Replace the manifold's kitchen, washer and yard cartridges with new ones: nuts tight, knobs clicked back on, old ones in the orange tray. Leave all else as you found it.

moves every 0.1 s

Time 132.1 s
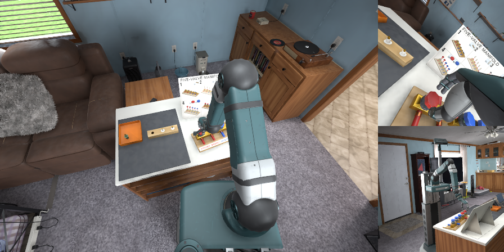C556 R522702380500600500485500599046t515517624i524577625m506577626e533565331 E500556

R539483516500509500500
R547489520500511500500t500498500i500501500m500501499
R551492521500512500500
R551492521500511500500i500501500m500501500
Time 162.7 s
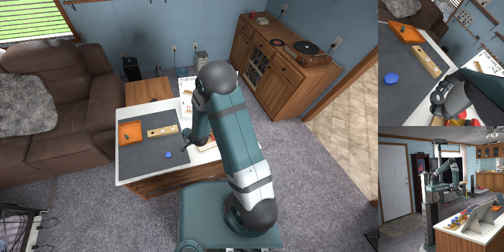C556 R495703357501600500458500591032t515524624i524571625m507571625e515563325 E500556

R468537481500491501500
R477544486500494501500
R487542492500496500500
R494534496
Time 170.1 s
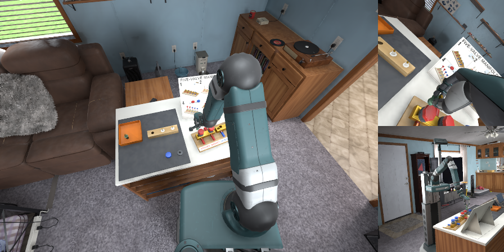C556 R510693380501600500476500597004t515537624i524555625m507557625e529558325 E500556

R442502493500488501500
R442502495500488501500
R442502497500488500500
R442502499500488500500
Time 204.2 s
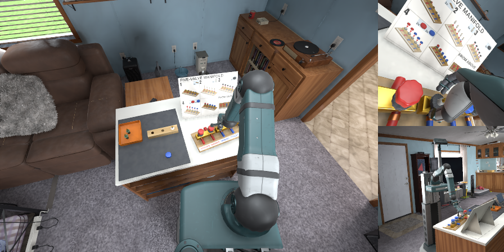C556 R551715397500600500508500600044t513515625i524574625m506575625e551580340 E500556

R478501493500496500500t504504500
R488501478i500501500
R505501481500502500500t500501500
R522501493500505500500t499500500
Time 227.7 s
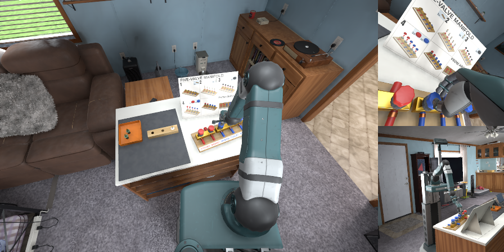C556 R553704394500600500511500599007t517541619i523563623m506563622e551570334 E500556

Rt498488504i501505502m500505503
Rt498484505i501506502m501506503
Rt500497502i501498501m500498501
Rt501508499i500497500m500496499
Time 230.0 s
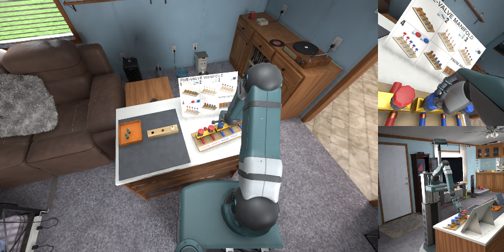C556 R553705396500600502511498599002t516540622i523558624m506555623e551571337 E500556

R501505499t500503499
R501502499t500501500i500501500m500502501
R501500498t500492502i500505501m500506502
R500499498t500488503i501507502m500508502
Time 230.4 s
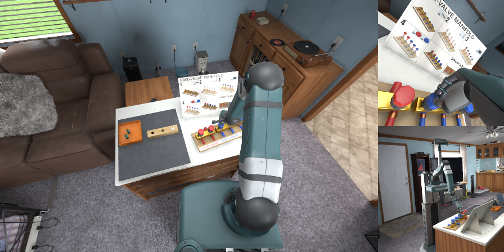C556 R553704394500600500511500599003t515540622i523559624m506558624e551570335 E500556

Rt500489502
hold
Ri500501500
hold
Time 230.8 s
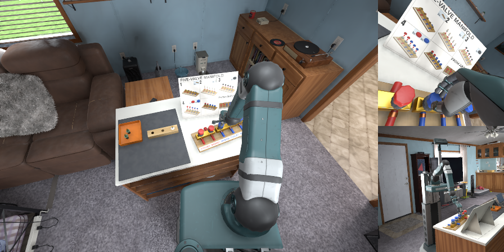C556 R553704394500600500511500599020t515529624i524564626m506564625e551570334 E500556

Rt500496500i500503500m500503500
Rt500497500
hold
hold
Rt500497500i500503500m500503500
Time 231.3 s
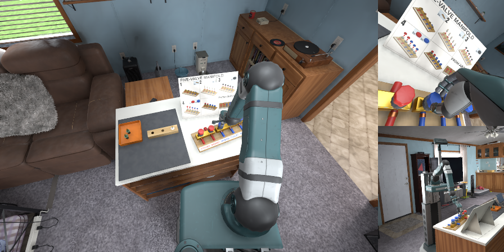C556 R553704394500600500511500599026t515526624i524567626m506567625e551570334 E500556

Rm500503500
Rt500497500
hold
Rt500496500i500503500m500503500
R500503500t500497500
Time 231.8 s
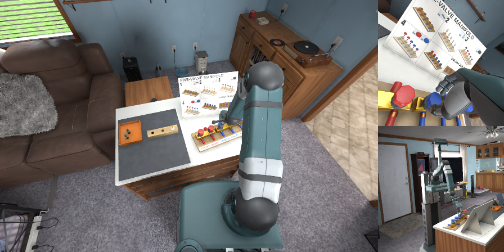C556 R553704394500600500511500599034t515522624i524571626m506571625e551570334 E500556

R500506500t500497500i500503500m500503500
R501510500
R501512500t500501500i500498500m500499500
R500510500t500506499i499496499m500497499
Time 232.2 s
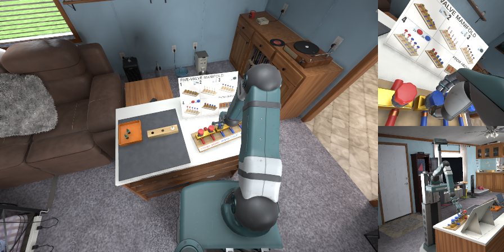C556 R553708394500600500511500599037t515521624i524572626m507573626e551572336 E500556

Rt501510499i499494499m500494499
Rt501509499i499495499
Rt501508499i500495499m500495499
R500501499t501510498i500493499m500494498
R500500499m500493498
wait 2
Rt500507499i499495499m500495499
Rt500503500i500498500m500498500
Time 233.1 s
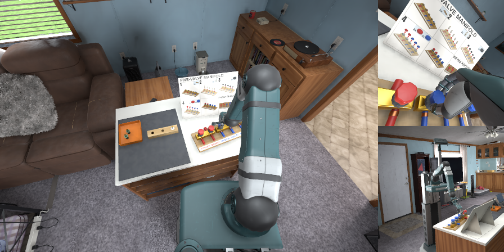C556 R553708394500600500511500599031t516525624i524570626m507572625e551573336 E500556

R500494499t500499500i500501500m500501500
R502485500
R514478506500503500500t500497500i500502500m500502500
R527476511500505500500t500498500i500501500m500501500
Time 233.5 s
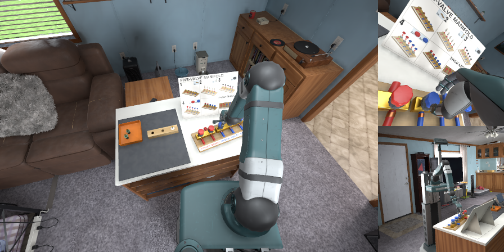C556 R556702395500600500512500599034t515524624i525572626m507573626e552569334 E500556

R540482517500507500500t500492500i500507500m500505500
R548488520500509500500t500494500i499505500m500503500
R551492521500509500500t500493500i499505500m500504500
R551492520500508500500
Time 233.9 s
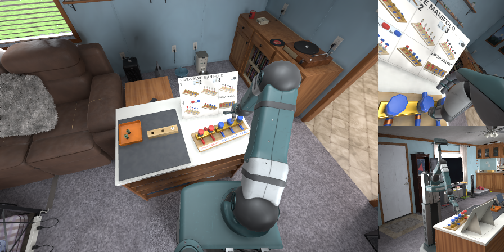C556 R574696403500600500524500597045t515517624i524578626m507577626e560568331 E500556

R544493517500507500500
R533495513500505500500
R518499506
R507502502
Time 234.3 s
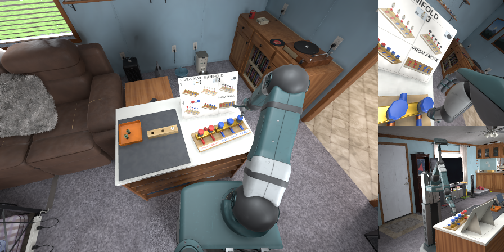C556 R587693408500600499531501595049t515515624i524579626m507579626e566570331 E500556

R502503500
hold
hold
hold
hold
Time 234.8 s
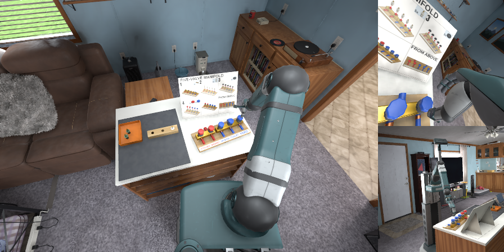C556 R588694408500600500531500595049t515515624i524579626m507579626e566570332 E500556

R500513500
R500525499t500502500i500498500m499498500
R501529500
R501525500501501500500t500502500m500499500
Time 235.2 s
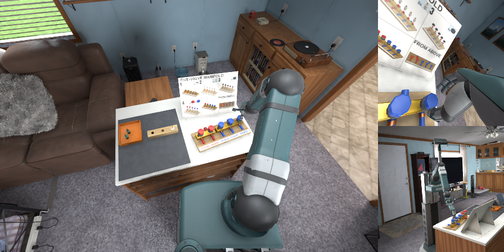C556 R588702408500600499531501595047t515516624i524578626m506577626e567576334 E500556

R500520500m500499500
R500515500t500505500i500494500m500494500
R500509500
Rt500505500i500493500m500494500
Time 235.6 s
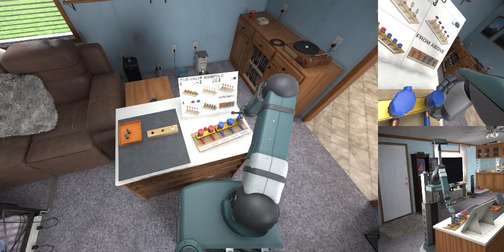C556 R588708408500600500532500595038t515520624i524573626m506573626e568581336 E500556

R500502500t500504500i500495500m500499500
Rt500504500i500498499
Rt500504500i500499499
Rt500512498i499491498m500492498
Rt502524492i498483496m500486495
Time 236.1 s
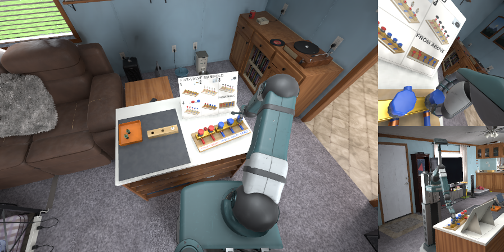C556 R588708408500600500532500595032t516524625i524571625m506572626e568581337 E500556

R500498499t503532487i497478494m499481493
R500495499t503529489i498481495m499484494
R500493499t502525491i498482495m500486494
R500494500t501518495i498487497m501490497
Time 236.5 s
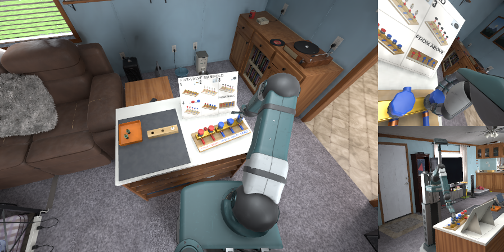C556 R588706408500600501532499595029t516526624i525569626m506570625e568580336 E500556

R500496500t501513496i498490497m500492497
Rt501511497i498492498m500495498
Rt501510498i499493499m500496499
Rt501512498i499493499m500496499
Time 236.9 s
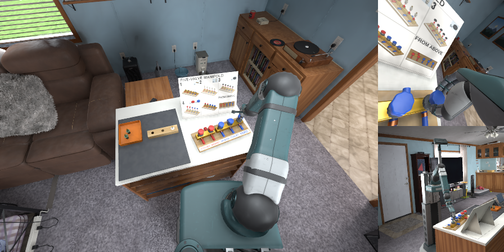C556 R588705408500600500532500595030t515523624i524568626m506569625e568579336 E500556

R499500500t501515497i499492498m500494498
R496493498500499500500t501513497m500495498
R489487494500498500500t501512497i499493498
R474490487500496500500t502510498m500496499
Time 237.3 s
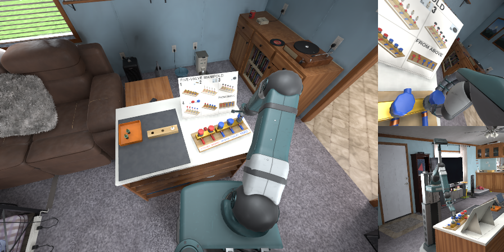C556 R586702407500600500531500595030t515523624i524568626m506569625e566575334 E500556

R460497480500494500500i499494499
R452500476499492500500m500497499
R450501475499491500500t501511498m500496499
R449501475500491500500t501512498i498493498
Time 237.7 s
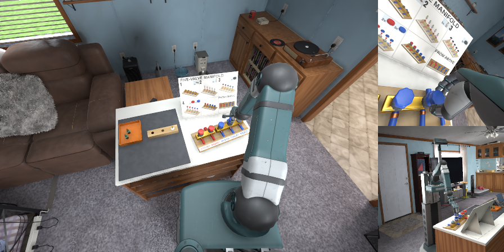C556 R568701397500600500520500598031t516523624i525569626m506570625e558569333 E500556

R449501475500491500500t501513497i498492498m500495499
R448501475499490500500
R448501476499489500500
R448501475500489501500
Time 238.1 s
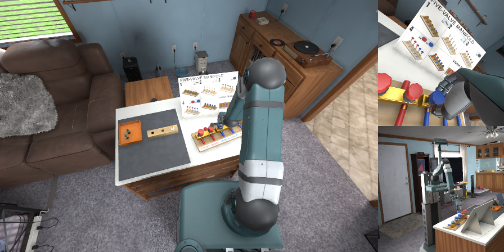C556 R547701387501600500505500600030t515524624i524569626m506570625e547565332 E500556

R448501475500489501500
R448501475499488500500
R448501475499487500500
R448501475500487501500
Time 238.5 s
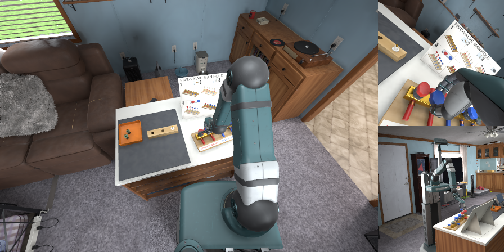C556 R526701376501600500487500599030t515524624i524569626m506570625e535563330 E500556

R448501475500487501500
R448501475500486501500
R448501474500486500500
R447501474499486500500
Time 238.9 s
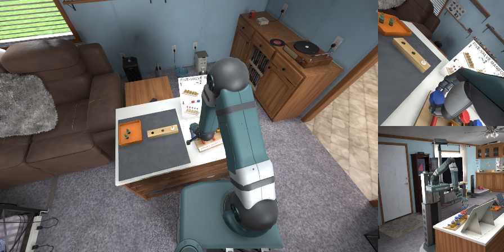C556 R505700365500600501468500595030t515524624i524569626m506569625e522562326 E500556

R447500474499486501500
R447501474500486501500
R448503474500485501500
R451512475500486500500
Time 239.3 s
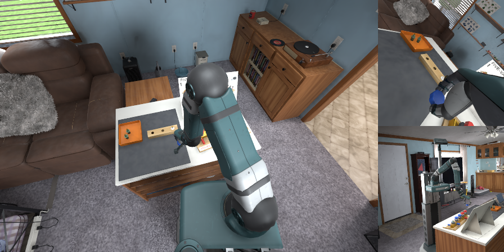C556 R484701355500600500449500586030t515524624i524569626m506569625e509562320 E500556

R455523477499488500500
R464536482499491501500
R473544487500493501500
R484543492
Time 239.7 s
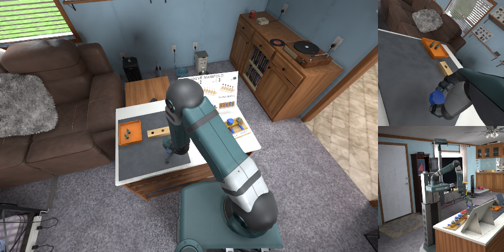C556 R469714347500600500437500577030t515524624i524569626m506569625e496574321 E500556

R492536496500498501500
R497525498
R499516499t501509498i499494499m500496499
R500508499t500503500i500498500m500499500
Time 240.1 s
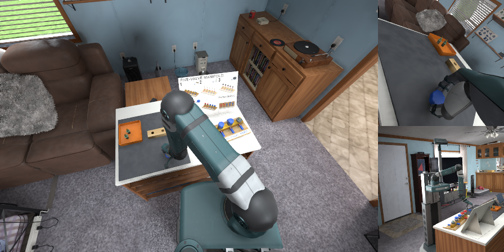C556 R467725346500600500436500576031t515524624i524569626m506570625e491585323 E500556

R501503499500500500500t500499500i500501500m500501500
Rt500497500i500503500m500503500
Rt500495500i500505500m500505500
Rt500495500i500507500m500506500
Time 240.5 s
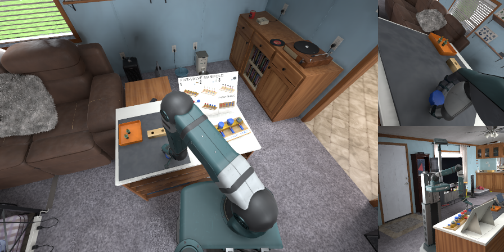C556 R467726346500600500435500576037t515520624i524572626m506573626e491586324 E500556

Rt500497500i500504500m500504500
Rt500499500m500501500
hold
hold
R500490500
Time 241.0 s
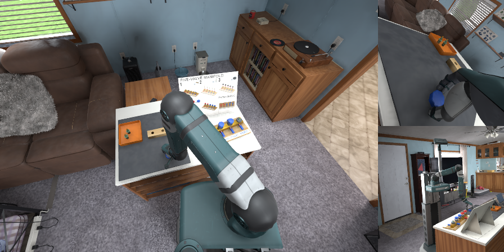C556 R467725346500600500436500576043t515517624i524576626m506576626e491586324 E500556

R501476501t500499500i500501500m500502500
R506463503500502500500
R513455506500503500500t500497500i500503500m500503500
R523457511500506500500
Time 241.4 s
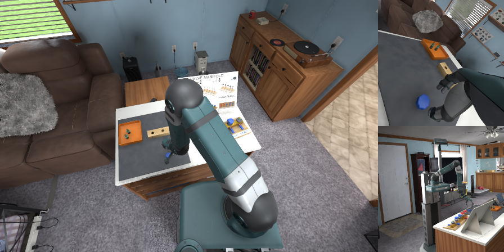C556 R471708348500600501438499579047t515516624i524578626m506578626e497572320 E500556

R532465517500509500500
R541479522499512500500
R547491525499514500500
R550498526500514499500
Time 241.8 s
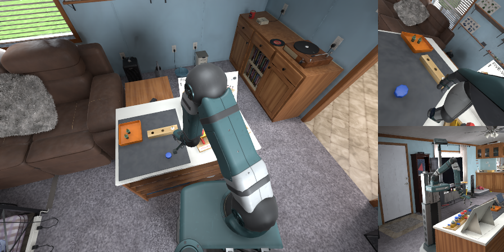C556 R488700357499600500454500589049t515515624i524579626m506579626e510562320 E500556

R552500526500514499500
R552501526500514500500
R552501527500515500500
R553501527500514500500
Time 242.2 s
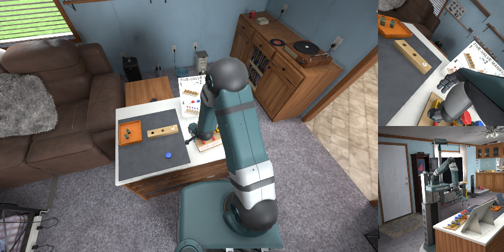C556 R509700368499600500473500596049t515515624i524579626m506579626e523561326 E500556

R553501526501514499500
R553502526501513499500
R553502526500513499500
R553501526500513499500
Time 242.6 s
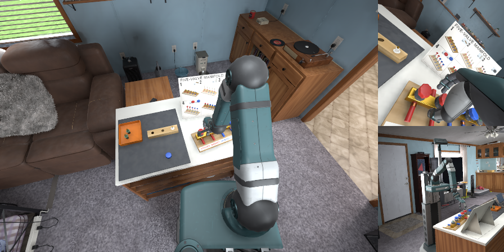C556 R530700379500600500492500600049t515515624i524579626m506579626e536562329 E500556

R552501526500512500500
R552501525500512500500
R552501525501511499500
R552500525501510499500
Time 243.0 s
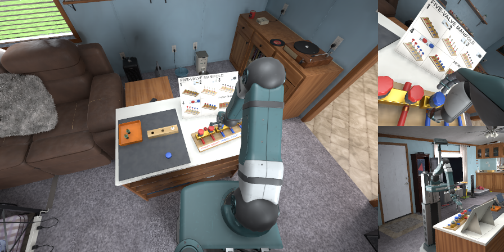C556 R551700389500600500509500600049t515515624i524579626m506579626e548565331 E500556

R552500525500510499500
R552500525500510500500
R552501525500509500500
R551501525501509499500
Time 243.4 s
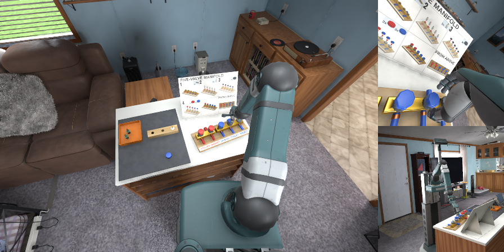C556 R572700400500600499523501597049t515515624i524579626m506579626e559569333 E500556

R549501523501508499500
R542500519500506500500
R532501514500505500500
R518502508
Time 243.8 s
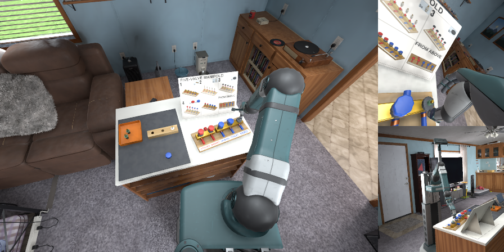C556 R587700408499600500532501595049t515515624i524579626m506579626e566574334 E500556

R507503503
hold
hold
R500502499
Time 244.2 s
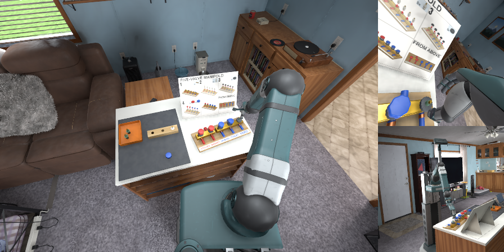C556 R588700408500600500532500595049t515515624i524579626m506579626e567575334 E500556

hold
hold
hold
R501505500502506504500
R502509499504512508500
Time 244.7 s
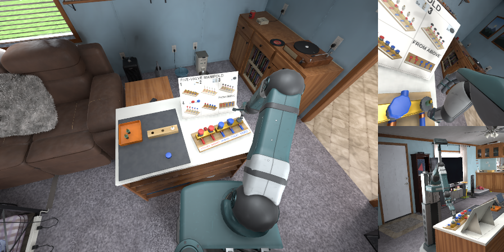C556 R588701408498600501535500594049t515515624i524579626m506579626e567576334 E500556

R502510499504515509500
R502510499505515510500
R501510499506514509500
R501511498506514509500
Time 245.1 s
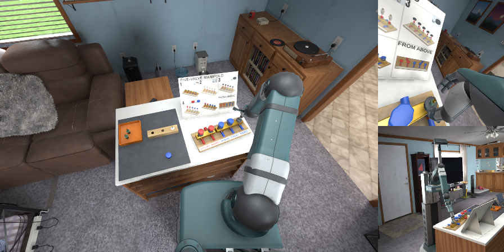C556 R588705408485598510554500584049t515515624i524579626m506579626e569579335 E500556

R501511498507514509500
R501511497508514509500t500501500i500499500m500499500
R501513497508513509500
R501515498509513509500t500502500i500498499
